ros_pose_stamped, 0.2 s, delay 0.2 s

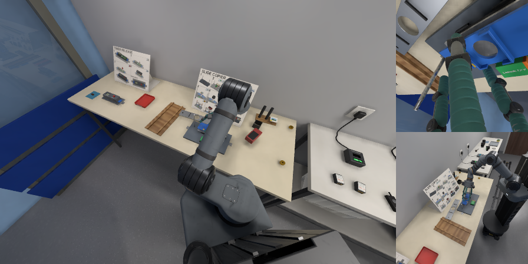R 545 -28 79, 35 45 -82, -52 -64 -57, 67. Base. Head -13 54. Camera 12 152 761, 58 -14 -80, -23 -97 0
pose: {position: {x: 0.5449, y: -0.0279, z: 0.0788}, orientation: {x: -0.900, y: 0.318, z: -0.097, w: 0.283}}
gripper: {position: 0.0672}
base: {forward: 0.0000, left: 0.0000, turn_left: 0.000}
head: {pan: -0.233, tilt: 0.935}

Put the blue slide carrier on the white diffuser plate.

pose: {position: {x: 0.5450, y: -0.0278, z: 0.0713}, orientation: {x: -0.900, y: 0.318, z: -0.097, w: 0.282}}
gripper: {position: 0.0579}
